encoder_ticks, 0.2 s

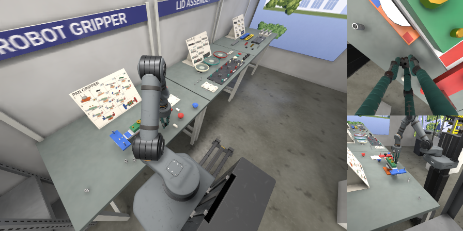R joints -6 58 37 123 -6 23 30, 411 -231 48, 0 -1 -100, 100 4 0, 28. Torso joints 813. Base. Camera -8 113 793, 44 -47 -77, -73 -69 0
1977,2709,2466,3448,1980,2307,2392,28,813,0,0,2048

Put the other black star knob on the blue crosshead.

1978,2664,2405,3484,1973,2343,2215,18,813,0,0,2048
